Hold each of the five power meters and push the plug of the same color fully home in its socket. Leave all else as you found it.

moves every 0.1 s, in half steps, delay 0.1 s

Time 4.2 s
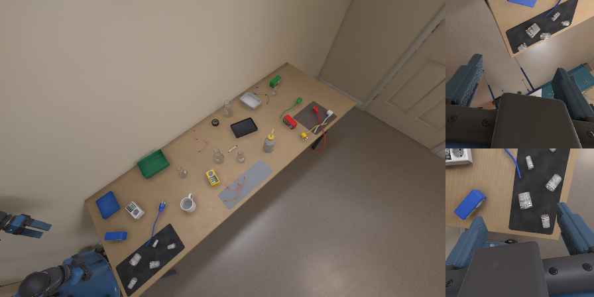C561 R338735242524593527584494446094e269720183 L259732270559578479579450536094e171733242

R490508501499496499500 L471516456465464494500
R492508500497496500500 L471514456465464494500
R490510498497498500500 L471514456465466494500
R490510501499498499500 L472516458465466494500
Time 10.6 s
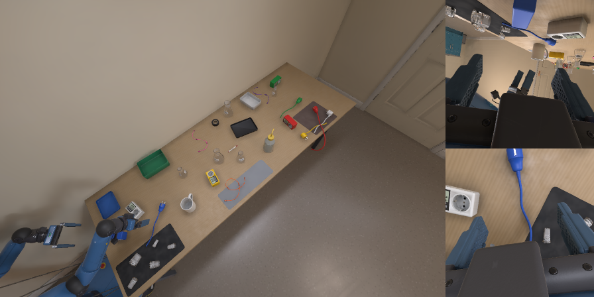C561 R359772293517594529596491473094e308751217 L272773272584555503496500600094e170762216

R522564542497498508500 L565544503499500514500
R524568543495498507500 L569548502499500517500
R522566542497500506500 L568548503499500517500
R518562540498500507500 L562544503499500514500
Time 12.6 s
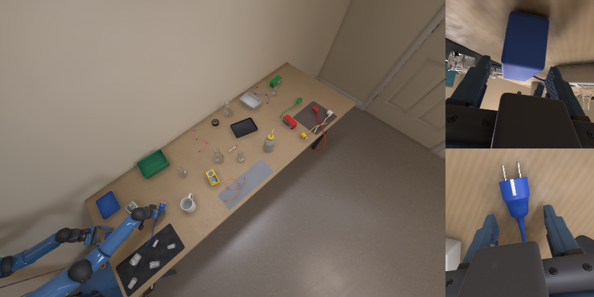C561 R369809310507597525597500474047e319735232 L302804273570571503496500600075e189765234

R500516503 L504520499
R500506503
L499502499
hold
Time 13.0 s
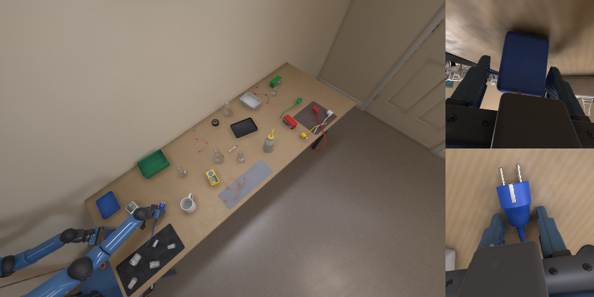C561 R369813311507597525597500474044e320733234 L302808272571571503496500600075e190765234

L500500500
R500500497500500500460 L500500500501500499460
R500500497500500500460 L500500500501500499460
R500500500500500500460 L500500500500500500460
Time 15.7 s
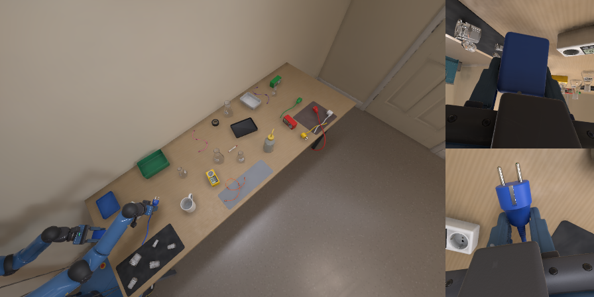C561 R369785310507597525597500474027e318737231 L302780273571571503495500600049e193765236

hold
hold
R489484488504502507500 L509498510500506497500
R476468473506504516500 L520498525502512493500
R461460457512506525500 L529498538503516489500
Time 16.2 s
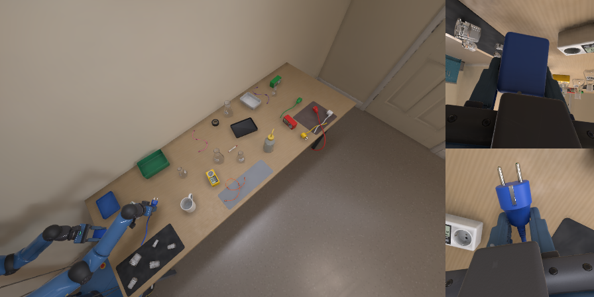C561 R366782308502596528596506473027e318739228 L304780275573569500500499600049e195765238

R450460445516506532500 L536500545503518486500
R443476435518508538500 L537498550503520486500
R441496432518508540500 L537498550503520486500
R439510434518508540500 L537498550503520486500
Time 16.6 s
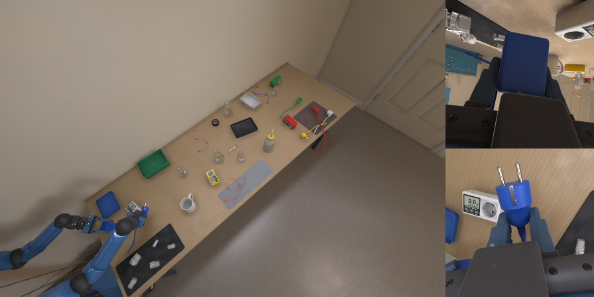C561 R354777295480589541589534470027e314749215 L313781286579561490515497599049e204763245

R441518435518508540500 L537498550503520486500
R445530437518506538500 L537498550503520486500
R449544441517506536500 L536498548505520487500
R457552453514506530500 L532500544505518487500
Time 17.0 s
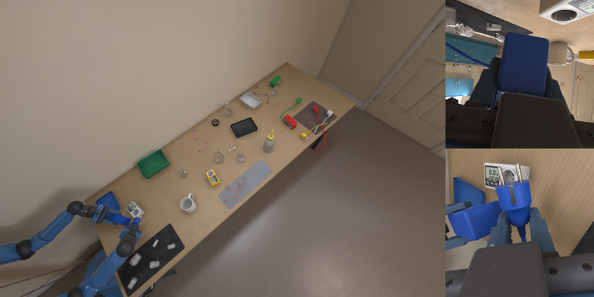C561 R342783282460574554574561472027e306758200 L322781296582553479530492595049e214758257

R468550462510504523500 L528500539503516489500
R476542471508504517500 L521498532503514492500
R482530481505502512500 L516498523502510493500
R491514490503500506500 L508498512
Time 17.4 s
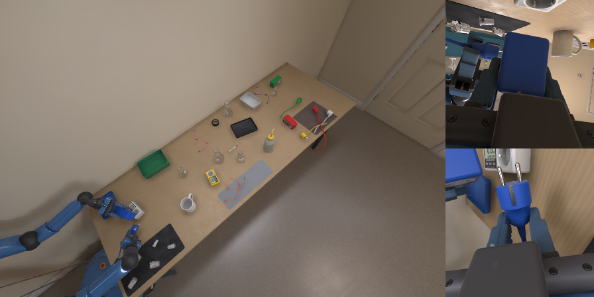C561 R336793275452564560564572474027e300761193 L327781304583548471540488591049e221752265

R497502494
hold
hold
hold
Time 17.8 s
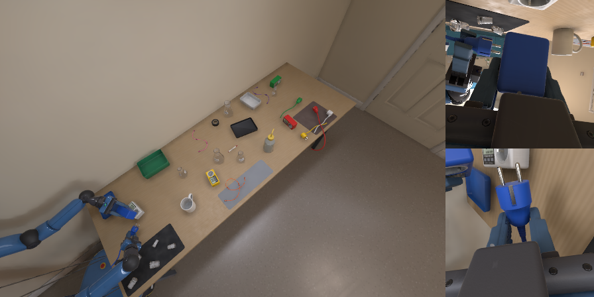C561 R336793275451563560564573475027e300762193 L327781304583547471539487591049e221752266

hold
R482480492505500509500 L498488491497504494500
R461458484512500519500 L494476484492508488500
R443438476517500530500 L491466478488512481500
R430422471521500538500 L488458473485516478500
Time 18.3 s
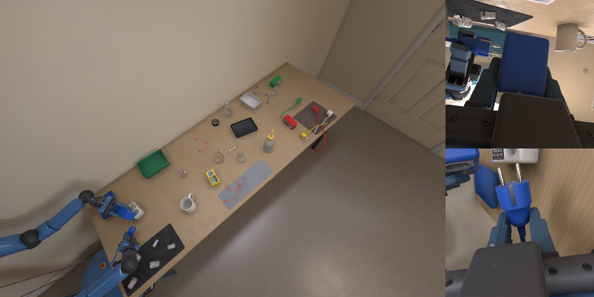C561 R331787273446555564556580479027e296763189 L327778302584541465542489590049e220752266

R426416467522498542500 L490454471484516477500
R426414467524498543500 L490454471483516475500
R428414469525498542500 L488456473483518475500
R433416472524498541500 L488454473486516475500
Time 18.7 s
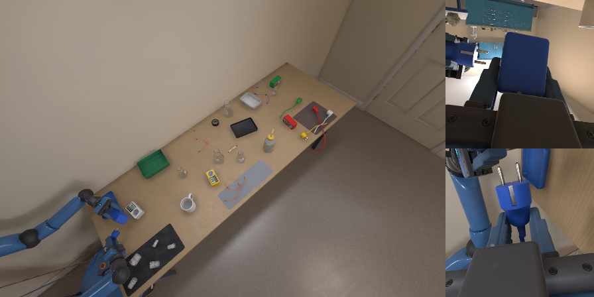C561 R315769266434525571529595494027e285765181 L324768296585521451552491585049e219752267

R457426491520498536500 L488456475487514477500
R482440513516498529500 L488464478487514480500
R503464524509498516500 L492474486489510485500
R514486525 L498482491493506490500
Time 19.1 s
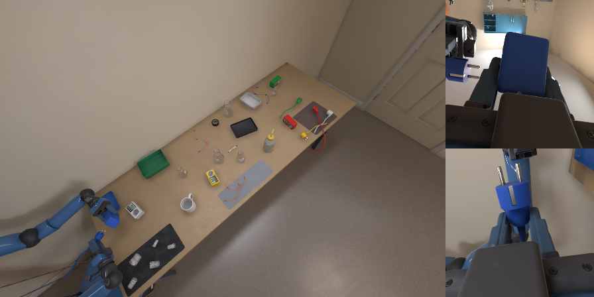C561 R307754266430499571506600507027e283765180 L322760291581502441559491580049e220752268

R512496516 L500492494
R504498504500502500500 L500496497499502499500
hold
hold
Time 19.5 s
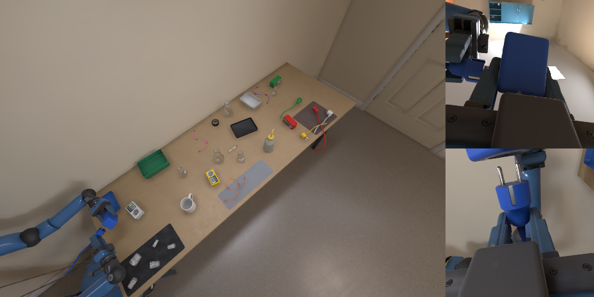C561 R309754268430498571505600508027e285765181 L322758290579498439560491579049e220751268

hold
hold
R503500506499498499500
R507500510497498494500 L499498499
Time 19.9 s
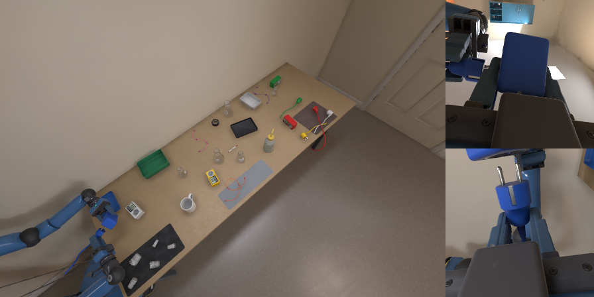C561 R309754268430498571506600508027e285765182 L322758290579498439560491579049e220751268

R511500515
R512498516
R511496515
R511496515
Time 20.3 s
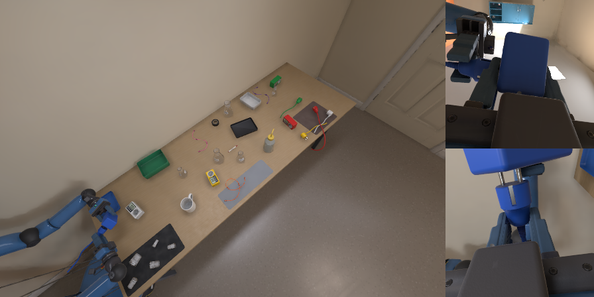C561 R312754272429501571508599507027e289764184 L321758290579498439560491579049e220751268

R511498515
R512496513499498501500
R514496515499496501500
R514496515497496500500
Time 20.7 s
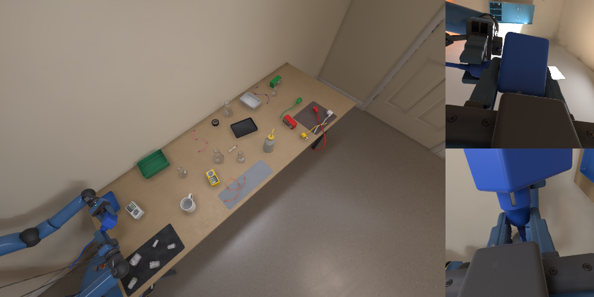C561 R314753275428501570507600506027e293764187 L322758290580498440560491580049e220752268

R511496512
hold
hold
hold
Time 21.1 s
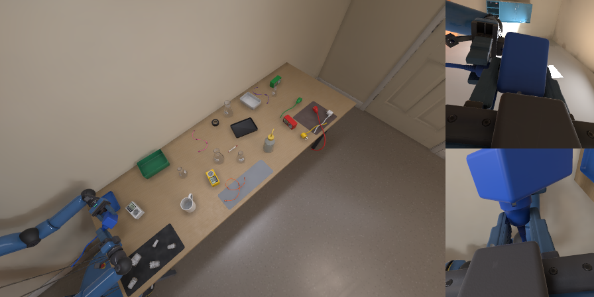C561 R315753276427501568507600505027e295763189 L322758291580498441559491580049e220752268

R505498506
R511498512500500500500
R519496521496498501500
R526494528494496503500
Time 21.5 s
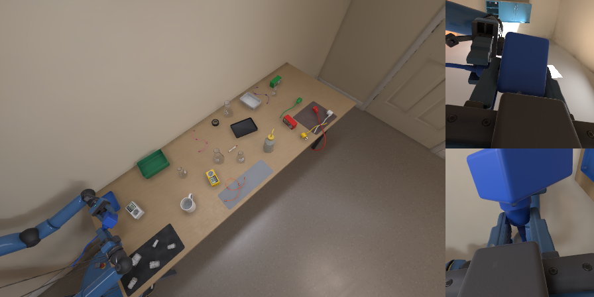C561 R316753277426501567506600505027e297762191 L322758291581498442558492581049e220752268

R530494532493496501500
R531494534494498500500
R524494529496502501500 L493502477504512499490
R520494525497506500500 L488502473504516499490
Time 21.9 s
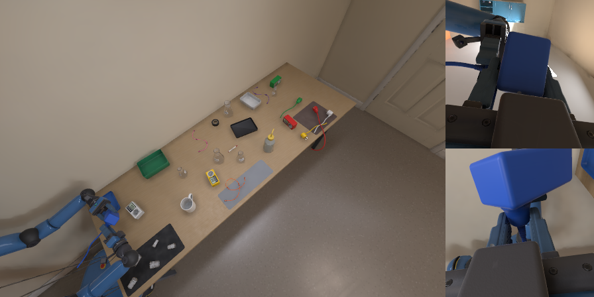C561 R320752281420502561504600502027e304759197 L323758294584498445554493584051e219752267

R517496522 L487502468506518497490
R513498518
R503500506503516497500
R489502494506522495500
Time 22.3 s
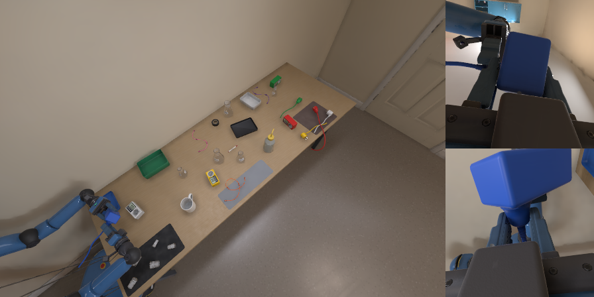C561 R320752281420502560504600502027e303760196 L323758294585498447553493584052e219752267

R481504485507522493500
R478504482509516495500
R481504485506510497500
R484502488503506497500 L502502496
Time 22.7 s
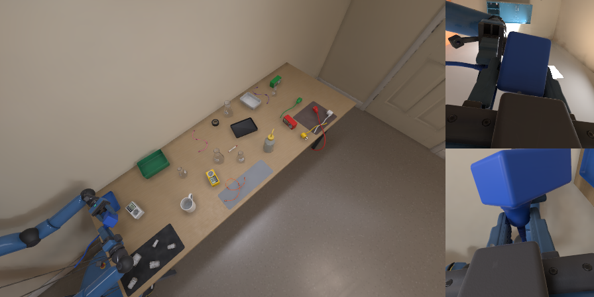C561 R316753278429501570508600506027e294763188 L321758290580498440560491579050e220752268

R490502493
L503500503500498500490
R494498497503498500500
hold
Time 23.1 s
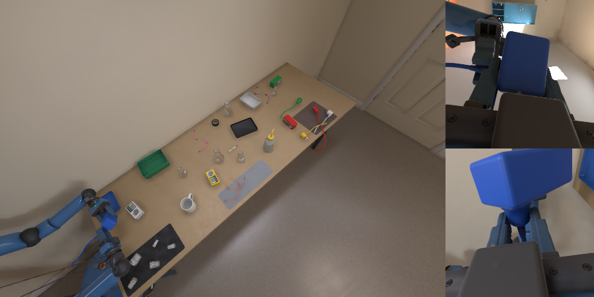C561 R315753277431501572509599507027e292764187 L321758289578498438562490578049e220751268

R496498496 L503498503499496501500
hold
hold
hold
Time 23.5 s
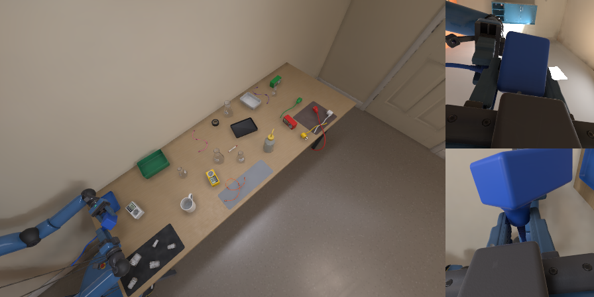C561 R315753277431501572508599507027e292764187 L321758289578498438562490578049e220751268

R499498501500496500512
R504498504499494501500
R503498503
hold
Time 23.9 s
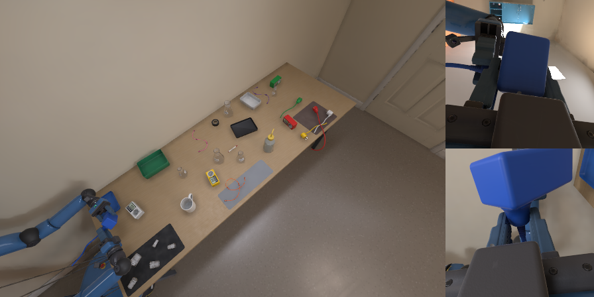C561 R316753277429501571508600506039e294763188 L321758290579499439560491579049e220752268

hold
R501498499
R509498492
R516500482
R527500473
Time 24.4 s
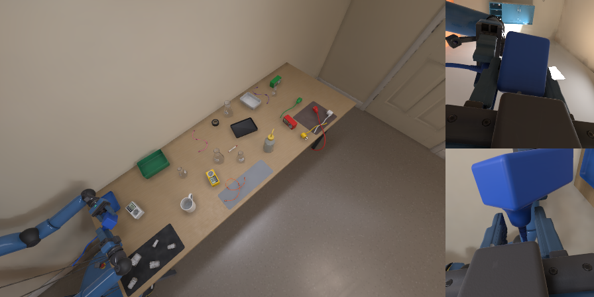C561 R317753276429501571508600506039e295763188 L321758290579499439560491579049e220752268

R534498466 L500498500
R538498462
R536500465500500497500 L499500499500498500500
R525502480496502490500 L493510493501492507500
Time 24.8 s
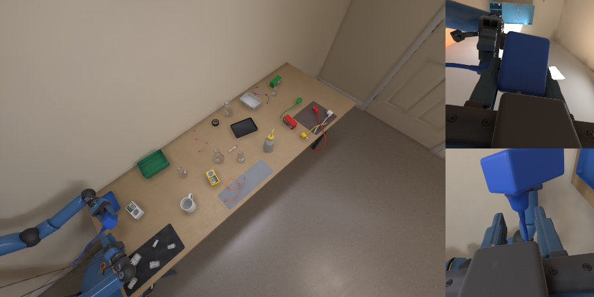C561 R325753269429501571508599506039e298763188 L322758290580499439560491579049e220752268

R513506499494506481500 L486520485502486517500
R510510507491510473500 L480532478503478527500
R511512509490512466500 L476540473506472533500
R514512509489512461500 L473544471507470534500
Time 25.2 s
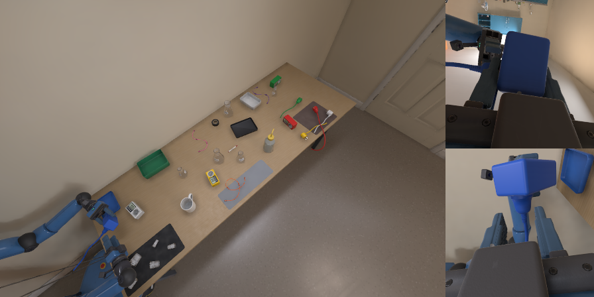C561 R329755268435516574524597500039e298763188 L318764287586514451550497587049e210759256

R515514511489512461500 L473542471507470534500
R518514511489514461500 L471544472504470534500
R519514509489514461500 L470544473504470534500
R518512511489512461500 L470544473506470536500
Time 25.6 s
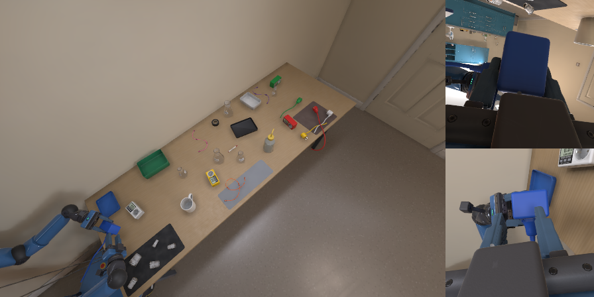C561 R332758271451540577551585488039e297763188 L312775280588540473528503596049e200764243

R518512511487512463500 L469544472506470536500
R519512509489514461500 L466548472506472536500
R520510507490514463500 L467552473506472533500
R517508506490512466500 L475562482506478524500
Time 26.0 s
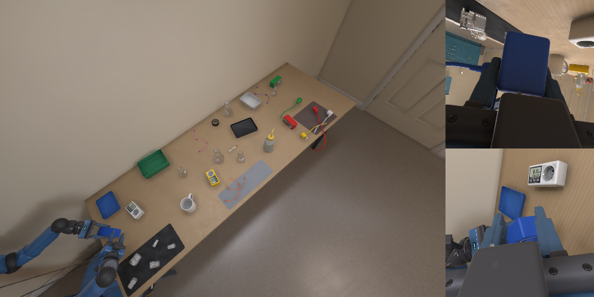C561 R337761273473558576571566475039e294763188 L305785275577564495505503600049e192765236

R517508506490510468500 L485570489502488514500
R514506506491508473500 L492568494501494507500
R511506506494508478500 L496556498
R507502502 L499542499
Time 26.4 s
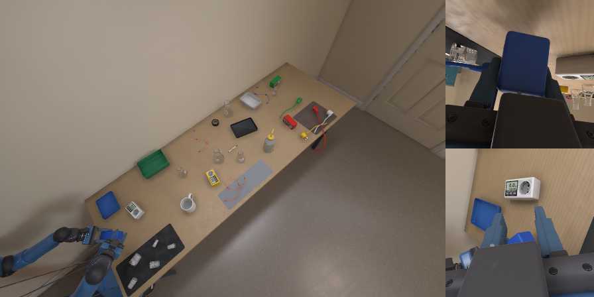C561 R340762274492568573582546466039e291764188 L302800272570571503496500600049e190765234

R501500499499502496500 L500530500
L500520500
L499514499
L499512499
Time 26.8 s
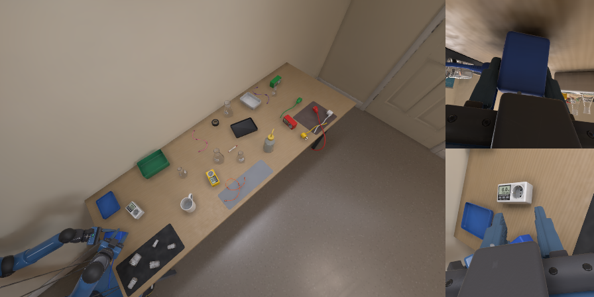C561 R341763274496569573583543464039e291764187 L302806273570571503496500600049e190765234

L500510500
L500504500
hold
hold
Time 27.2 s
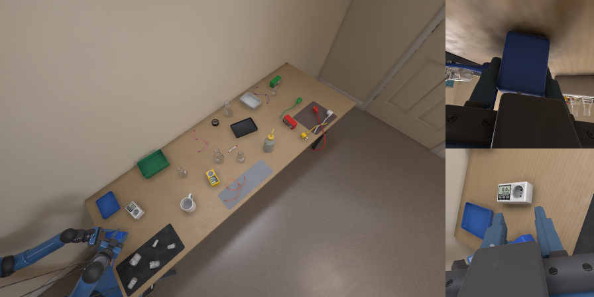C561 R341763274496569573583543464039e291764187 L302808272571571503496500600049e190765234

hold
L500498500500500500500
hold
hold
hold
L500500500500500500518
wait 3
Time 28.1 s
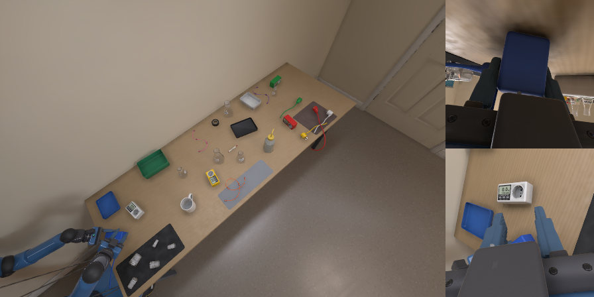C561 R341763274496569573583543464039e291764187 L302808272571571503496500600049e190765234

hold
hold
hold
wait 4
L490492498
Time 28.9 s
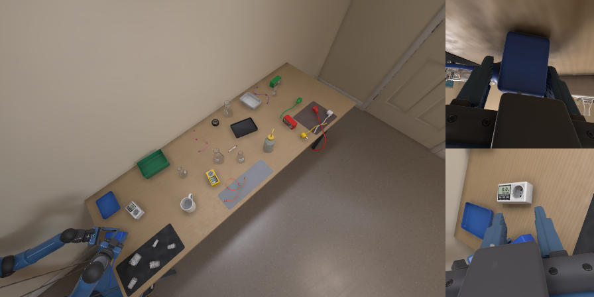C561 R341763274496569573583543464039e291764187 L302808272570571503496500600067e190765234

L479482498
L470458497
L466432499
L473422500
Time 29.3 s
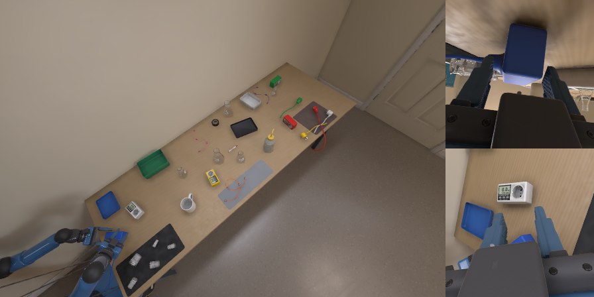C561 R341763274496569573583543464039e291764187 L296799272571571503496500600067e185765232

L483424499
L492434500
L494442500
L497462500
